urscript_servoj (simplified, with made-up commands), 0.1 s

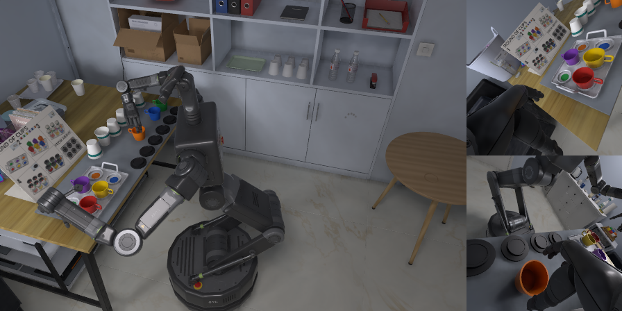R joints 84 76 -89 76 124 -93 -112, 384 -461 845, 0 0 -100, -34 94 0, 89, tips 15 -6 124, 24 99 125, 7 98 125, -10 40 66, -21 39 60. L joints 66 45 -40 86 79 -81 -22, 569 248 935, 0 0 -100, -65 76 0, 96, tips 15 12 123, 21 -106 124, 4 -106 125, -13 -107 122, -28 -104 102. Torso joints 238. Base. Camera -85 1235 2094, -3 -75 -66, -100 5 -1
right: servoj([1.4669, 1.3201, -1.5537, 1.3272, 2.1708, -1.6267, -1.9515])
right: rq_move(18)
right: set_thumb([0.015, -0.006, 0.124])
right: set_index([0.024, 0.099, 0.125])
right: set_middle([0.007, 0.098, 0.125])
right: set_ring([-0.010, 0.040, 0.066])
right: set_little([-0.021, 0.039, 0.060])
left: servoj([1.1522, 0.7800, -0.6927, 1.4924, 1.3875, -1.4072, -0.3778])
left: rq_move(0)
left: set_thumb([0.015, 0.012, 0.123])
left: set_index([0.021, -0.106, 0.124])
left: set_middle([0.004, -0.106, 0.125])
left: set_ring([-0.013, -0.107, 0.122])
left: set_little([-0.028, -0.104, 0.102])
set_torso([0.238])
set_base([0.000, 0.000, 0.0000])

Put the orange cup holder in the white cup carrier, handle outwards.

right: servoj([1.4133, 1.3031, -1.5631, 1.3014, 2.1713, -1.5796, -1.9953])
right: rq_move(19)
right: set_little([-0.021, 0.039, 0.059])
